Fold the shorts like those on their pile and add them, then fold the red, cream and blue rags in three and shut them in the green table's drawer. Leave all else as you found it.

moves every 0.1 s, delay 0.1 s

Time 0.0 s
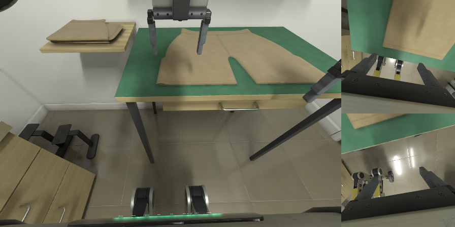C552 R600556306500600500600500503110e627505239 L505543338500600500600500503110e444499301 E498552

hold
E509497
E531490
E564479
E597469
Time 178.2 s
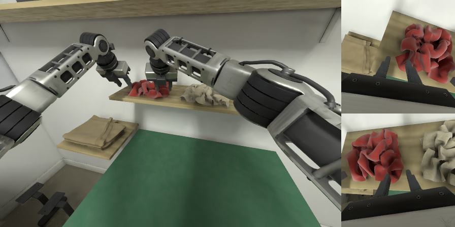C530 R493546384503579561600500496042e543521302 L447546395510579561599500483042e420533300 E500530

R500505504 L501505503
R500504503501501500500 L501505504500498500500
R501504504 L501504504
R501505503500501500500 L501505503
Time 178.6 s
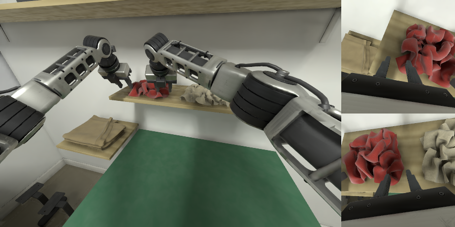C530 R493548385504579562600500494042e541522302 L447548397509579561599500486042e422534301 E500530

R500506502 L500505502
R499505502 L500506502
R500505502 L501506502
R500506502 L501506502
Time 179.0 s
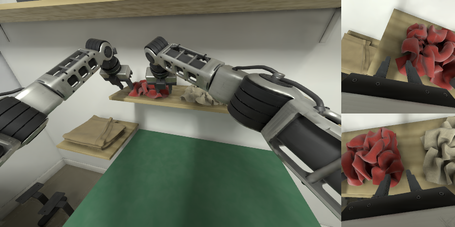C530 R493550386504579561600500493042e540523302 L448550398509579561599500486042e423534301 E500530

R500506502 L501505502
R500505502 L500505502
R500505502 L500505502
R500506501 L500506502
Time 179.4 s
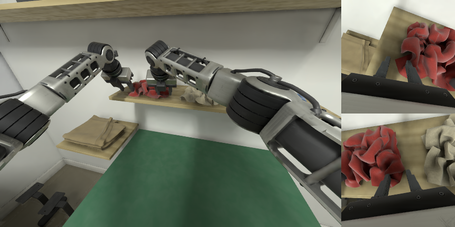C530 R493552387504579561600500493042e540524302 L448552399509579561599500486042e423535301 E500530

R500507501 L501506501
R501507501 L501506501
hold
R500502500
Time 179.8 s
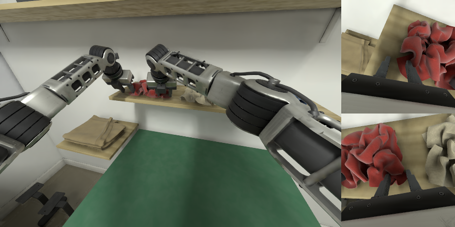C530 R493554387504579562600500493042e540525302 L448554399509579561599500486042e423537301 E500530

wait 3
L500502501
hold
R500503501 L500502500
R500503501499500499490 L500503500500500500493
R500503500499500499490
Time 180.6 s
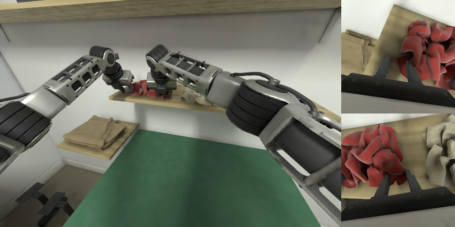C530 R493554388504578562600500493040e540526303 L448554399509578561599500486042e423537301 E500530

R500503500500500500503
R501503500500500500500
R501503500499500500492 L499502501500500501493
R500504500499500499490
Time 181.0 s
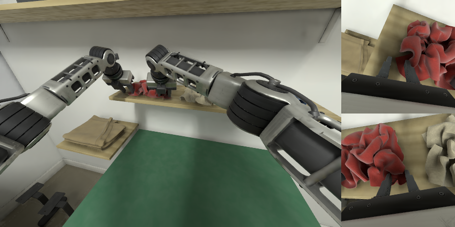C530 R493554388504578562600501493035e540526303 L448554399509578562599499486028e423537301 E500530

R500503500499500499490
R500503500499500499503
R500503500499500500495 L499503501499499500493
hold
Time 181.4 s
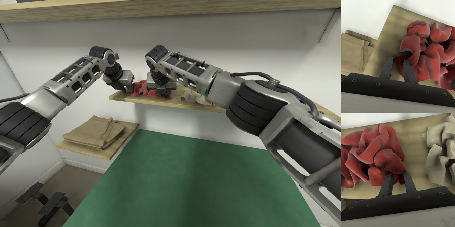C530 R493554387504578562600500493028e540526303 L448554399509578562599500486021e423537301 E500530

R500503500
hold
R501503500499500499492 L499502501500500501490
R500504500 L499503501500500501490
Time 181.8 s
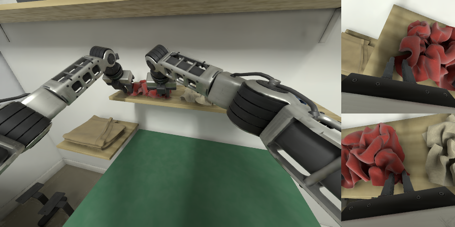C530 R493554387504578562600500493014e540526303 L448554399509578562599499487012e423537301 E500530

R500503500 L499503501499500500503
L498503501499500500500
R500503500499500500494 L499503501500500500493
hold
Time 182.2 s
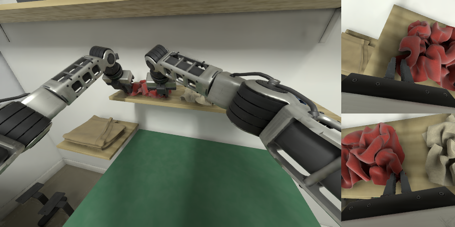C530 R493554387504578562600500493008e540526303 L448554399509578562599500486015e423537301 E500530

R500504500
L499503501499500501504
R500503500 L499503501499500501495
hold
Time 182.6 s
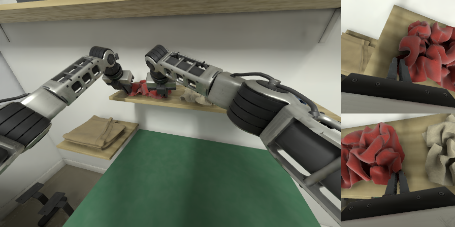C530 R493554387504578562600500493008e540526303 L448554399508578562599500487007e423537301 E500530

R500504500
L500504500
R500503500
hold
R500504500
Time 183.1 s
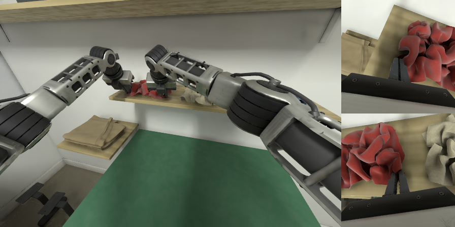C530 R493554387504578562600500493008e540526303 L448554399508578562599500487002e423537301 E500530

hold
R500503500
hold
R500504500
L499503501
R500503500
hold
hold
R500504500 L500504501
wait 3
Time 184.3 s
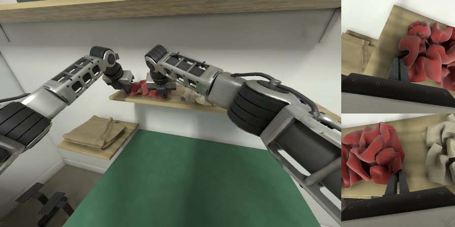C530 R493554387504578562600500493008e541526303 L448554399508578562599500487002e423537301 E500530

hold
hold
hold
R500503501
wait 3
R500504500
hold
hold
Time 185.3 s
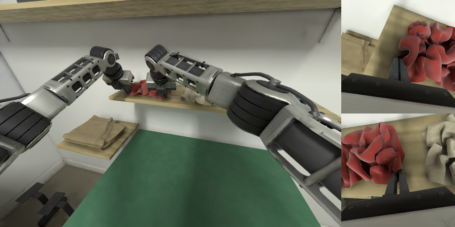C530 R493554387504578562600500493008e541526303 L448554399508578562599500487002e423537301 E500530

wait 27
R501499499 L498499499
R501494498 L497494498
R501485495 L495485495
R501477491499500500495 L494477492499500500500
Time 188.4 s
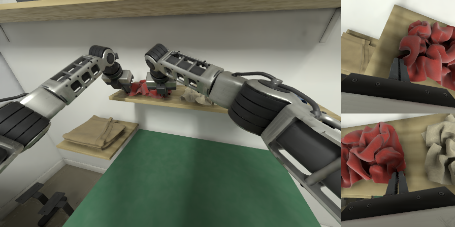C530 R493553386504579561600500493005e541525302 L448554399508579561599500487002e423537301 E500530

R501475487 L493475488
R501475485499501500500 L492476487499500500500
R501477483499502500500 L490477485499500500500
R500477481499502501500 L488476483499499500500
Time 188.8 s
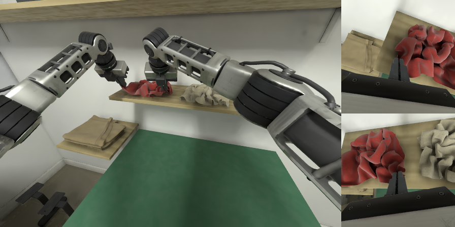C530 R494544381505579561600500493003e543521302 L445544394508579561599500487002e420533300 E500530

R499478479499503501500 L488478480499499500500
R499478477499503500500 L487479479498499500500
R499480476498503500500 L487481478498499500500
R500482476498503500500e506487496 L488482476
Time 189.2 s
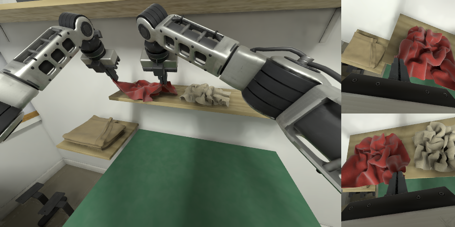C530 R493534372506580559599500489003e545516301 L440534386507580559599500488002e414530297 E500530

R501485476499503500500 L490485476499499500500
R502486475499503500500 L491486476
R503488475499503500500 L494488475499498500500
R505489475499504500500 L496489475
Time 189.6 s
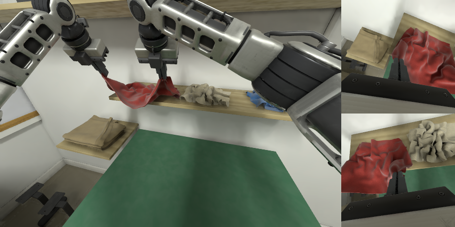C530 R494527362509581558599500485003e548511300 L435527376507581559599500489002e408529294 E500530

R506490475499504500500e509489497 L497490474499499500500e487496491
R507490475499504500500e512484494 L498490473499499500500
R509490473499504500500e515480492 L501490472499498500500
R511491472499503500500e517478490 L503491472e487491489
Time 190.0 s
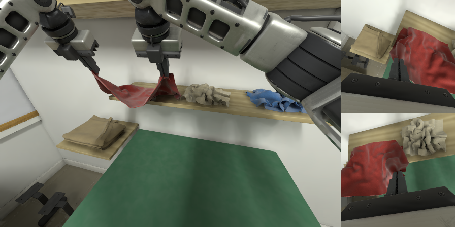C530 R496522351512582557598500479003e552507299 L434522365505581558600500492002e402528290 E500530

R513491473499503500500e518477488 L504491471499499500500e484485485
R513492472499504500500e518477487 L505492470499499500500e484484484
R514493471499504500500e518476485 L507494469499498500500e486484484
R516495471499504500500e519476482 L508495469e487484483
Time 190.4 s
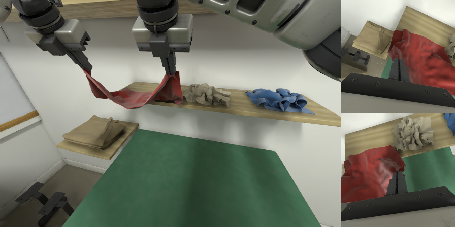C530 R501519339515582556597500474003e560497294 L436519352504582558600500494002e396524284 E500530

R516496472499504500500e519477480 L509496470499499500500e488484483
R515497474499503500500e517479480 L509497472499499500500e491485484
R512498480499502500500e513484484 L507499478e493489488
R508500487500502500500e508490489 L505500485e496493492
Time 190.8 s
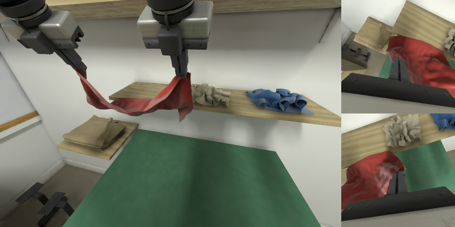C530 R508517328517582554595500469002e568487286 L439517340502582557600500496002e391517277 E500530

R504500495e503495495
R501500499 L500500499
hold
L500500500
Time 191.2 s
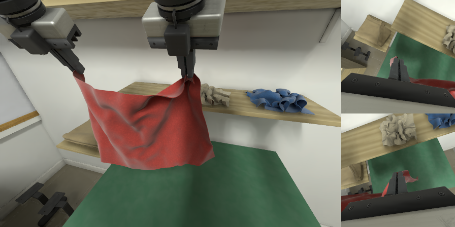C530 R510517324518582554595500468002e570485283 L441517336502582557600500496002e390515275 E500530

hold
hold
hold
hold
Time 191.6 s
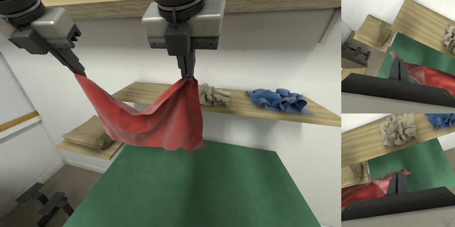C530 R510517324518582554595500468002e570485283 L440517336502582557600500496002e390515275 E500530

hold
hold
hold
hold
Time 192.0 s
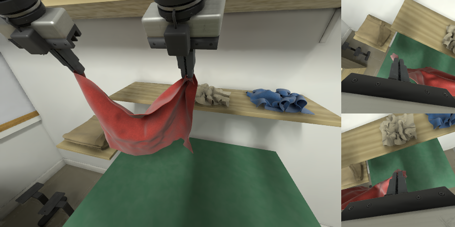C530 R510517324518582554595500468002e570485283 L441517336502582557600500496002e390515275 E500530

hold
hold
hold
hold
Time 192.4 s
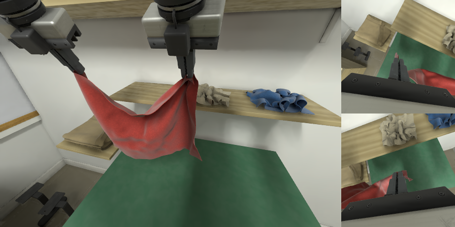C530 R510517324518582554595500468002e570485283 L441517336502582557600500496002e390515275 E500530

hold
hold
hold
hold
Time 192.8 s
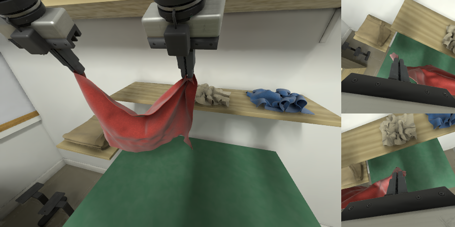C530 R510517324518582554595500468002e570485283 L441517336502582557600500496002e390515275 E500530

hold
hold
hold
hold
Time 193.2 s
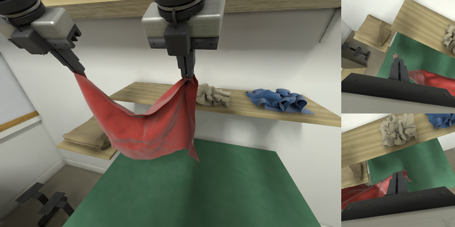C530 R510517324518582554595500468002e570485283 L441517336502582557600500496002e390515275 E500530

hold
hold
hold
hold
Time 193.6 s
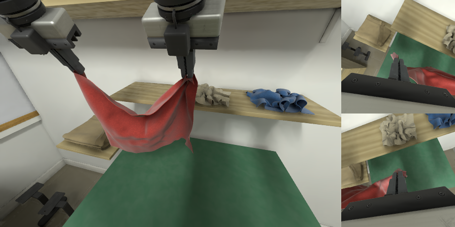C530 R510517324518582554595500468002e570485283 L441517336502582557600500496002e390515275 E500530

hold
hold
hold
hold
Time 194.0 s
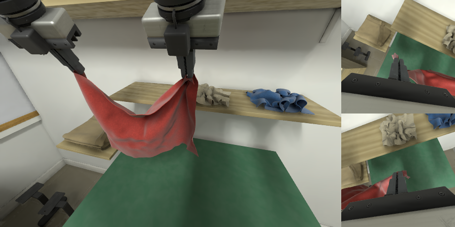C530 R510517324518582554595500468002e570485283 L441517336502582557600500496002e390515275 E500530

hold
hold
hold
hold
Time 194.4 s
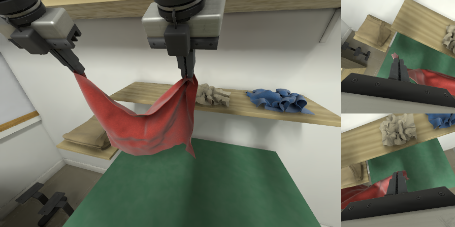C530 R510517324518582554595500468002e570485283 L441517336502582557600500496002e390515275 E500530

hold
hold
hold
hold
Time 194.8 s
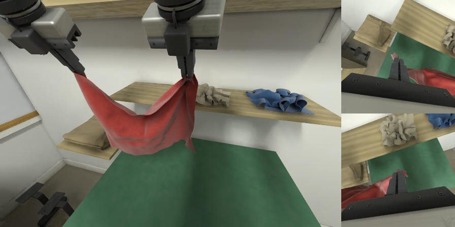C530 R510517324518582554595500468002e570485283 L441517336502582557600500496002e390515275 E500530

hold
hold
hold
hold
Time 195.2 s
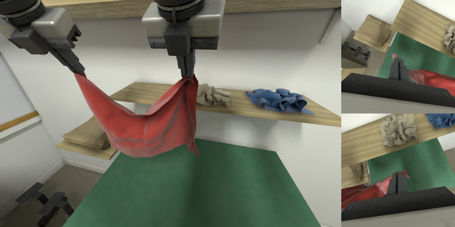C530 R510517324518582554595500468002e570485283 L441517336502582557600500496002e390515275 E500530

hold
hold
hold
hold
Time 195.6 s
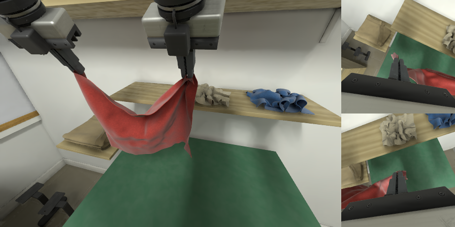C530 R510517324518582554595500468002e570485283 L441517336502582557600500496002e390515275 E500530

hold
hold
B500500494
B500500480
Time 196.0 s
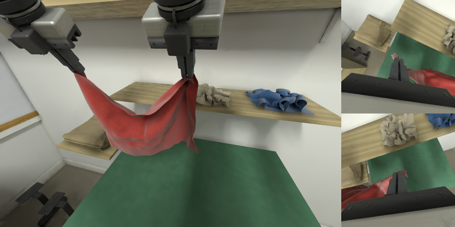C530 R510517324518582554595500468002e570485283 L441517336502582557600500496002e390515275 E500530

L501500500 B500500461
R502500500 B500500447
L502500501 B500500441
B500500443
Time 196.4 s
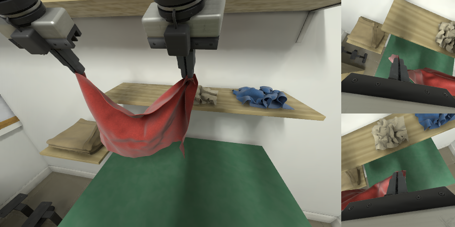C530 R510517324518582554595500468002e570485283 L441517336502582557600500496002e390515275 E500530

B500500454
B500500471
hold
R498500500 L498500499
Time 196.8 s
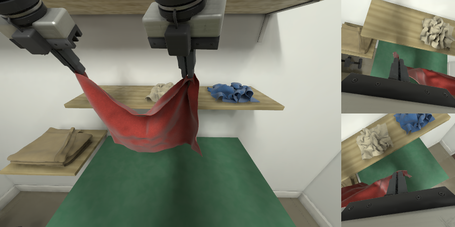C530 R510517324518582554595500468002e570485283 L441517336502582557600500496002e390515275 E500530

hold
hold
hold
hold
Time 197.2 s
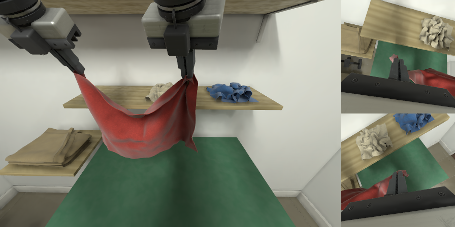C530 R510517324518582554595500468002e570485284 L441517336502582557600500496002e390515275 E500530

hold
hold
R503502500 L501502499
R506505500500499500500e508498495 L503505498
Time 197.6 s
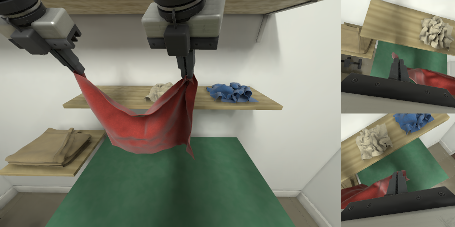C530 R510517324518582554595500468002e570485284 L440517336502582557600500496002e390515275 E500530

R511510499500498500500e514496492 L506509496
R514512498500497500500e519500494 L507512494
R517515499500496500500e522506498 L508515493500499500500
R518516500500496500500 L509517493
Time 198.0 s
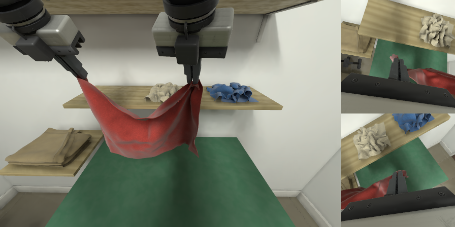C530 R514520324517582555596500470002e575484281 L443520334502582557600500496002e389517275 E500530

R518517499500497500500 L510517493
R518516498500497500500 L510516492
R518516499500496500500 L509516492
R519516499500496500500 L509516493
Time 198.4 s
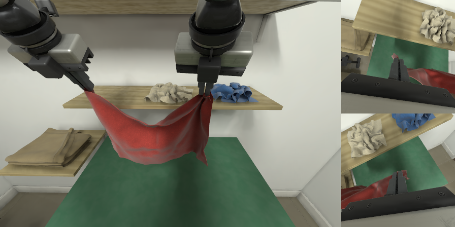C530 R522527323514582556597500476002e585489281 L446528331502582557600500497002e388519275 E500530

R519517499500496500500 L509516493500499500500
R518517499499497500500 L509516493
R518516499500497500500 L509516493
R518516499500496500500 L509517493
